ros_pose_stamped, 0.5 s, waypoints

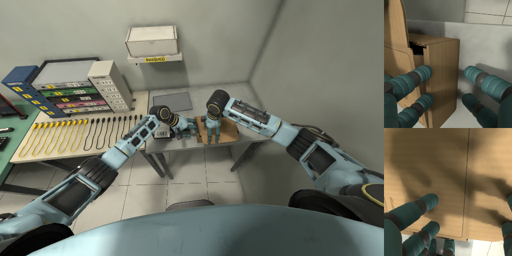R 478 -141 898, 14 0 -99, -99 -4 -14, 74, tips 19 -18 131, 19 72 127, -19 73 128, -19 -18 131. L 495 -53 860, 3 -61 -79, -3 79 -61, 34, tips 18 25 131, 19 -25 131, -19 -25 131, -19 25 131. Base. Head -7 57. Camera 119 -8 1480, 54 -6 -84, -12 -99 0
right_pose: {position: {x: 0.4781, y: -0.1407, z: 0.8980}, orientation: {x: -0.721, y: 0.690, z: -0.049, w: 0.048}}
right_gripper: {position: 0.0739}
right_thumb: {thumb_x: 0.0188, thumb_y: -0.0180, thumb_z: 0.1311}
right_index: {index_x: 0.0186, index_y: 0.0721, index_z: 0.1272}
right_middle: {middle_x: -0.0186, middle_y: 0.0725, middle_z: 0.1280}
right_ring: {ring_x: -0.0186, ring_y: -0.0179, ring_z: 0.1312}
left_pose: {position: {x: 0.4951, y: -0.0530, z: 0.8605}, orientation: {x: -0.018, y: 0.946, z: -0.323, w: 0.009}}
left_gripper: {position: 0.0341}
left_thumb: {thumb_x: 0.0181, thumb_y: 0.0253, thumb_z: 0.1313}
left_index: {index_x: 0.0186, index_y: -0.0250, index_z: 0.1310}
left_middle: {middle_x: -0.0186, middle_y: -0.0248, middle_z: 0.1309}
left_ring: {ring_x: -0.0186, ring_y: 0.0249, ring_z: 0.1311}
base: {forward: 0.0000, left: 0.0000, turn_left: 0.000}
head: {pan: -0.117, tilt: 1.001}

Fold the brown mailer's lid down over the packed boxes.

right_pose: {position: {x: 0.4661, y: -0.1406, z: 0.8762}, orientation: {x: -0.698, y: 0.682, z: -0.154, w: 0.154}}
right_thumb: {thumb_x: 0.0188, thumb_y: -0.0181, thumb_z: 0.1311}
right_middle: {middle_x: -0.0186, middle_y: 0.0710, middle_z: 0.1286}
right_ring: {ring_x: -0.0186, ring_y: -0.0184, ring_z: 0.1312}
left_pose: {position: {x: 0.4949, y: -0.0517, z: 0.8500}, orientation: {x: -0.020, y: 0.951, z: -0.309, w: 0.009}}
left_gripper: {position: 0.0194}
left_thumb: {thumb_x: 0.0181, thumb_y: 0.0255, thumb_z: 0.1314}
left_index: {index_x: 0.0186, index_y: -0.0105, index_z: 0.1282}
left_middle: {middle_x: -0.0186, middle_y: -0.0130, middle_z: 0.1288}
left_ring: {ring_x: -0.0186, ring_y: 0.0246, ring_z: 0.1313}
